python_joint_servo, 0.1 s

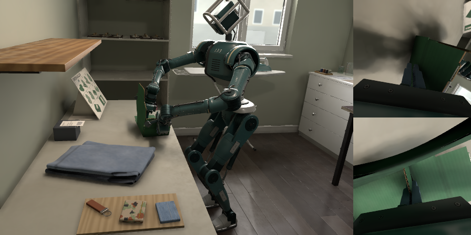R joints 71 22 -99 83 60 -69 81, 507 -81 17, 23 -4 -97, -18 -98 -1, 2. L joints 53 47 -72 77 113 -60 10, 489 169 53, -2 -70 -71, -2 -71 70, 6. Torso joints 379. Base. Camera 855 1468 600, -32 -89 -33, -95 32 4
right.servo_j([1.235, 0.378, -1.729, 1.457, 1.042, -1.212, 1.408])
right.gripper.move(0.002)
left.servo_j([0.926, 0.813, -1.254, 1.350, 1.980, -1.053, 0.167])
left.gripper.move(0.006)
torso.move(0.379)
base.move(0.000, 0.000, 0.000)

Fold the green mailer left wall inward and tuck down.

right.servo_j([1.213, 0.368, -1.736, 1.421, 1.056, -1.191, 1.380])
right.gripper.move(0.000)
left.servo_j([0.936, 0.801, -1.258, 1.366, 1.965, -1.045, 0.200])
left.gripper.move(0.023)
torso.move(0.378)
